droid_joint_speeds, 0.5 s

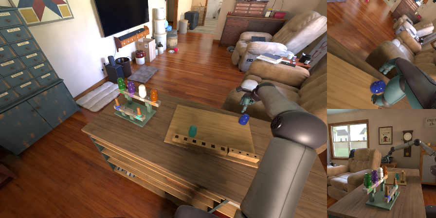R joints 8 53 8 53 -4 39 -5, 786 -30 173, -1 0 -100, 100 3 -1, 65, tips 14 7 124, 24 87 125, 7 87 125, -10 40 66, -22 39 60. Torso joints 625. Base. Camera 19 187 735, 66 30 -69, 41 -91 0

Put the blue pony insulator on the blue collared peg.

[-0.04, 0.30, -0.26, -0.32, -0.02, 0.04, 0.42, 0.32, 0.000, 0.000, 0.000, 0.000, 0.000, 0.000, 0.000, 0.000, 0.000, 0.000, 0.000, 0.000, 0.000, 0.000, 0.000, 0.000, 0.000, 0.000, 0.000]
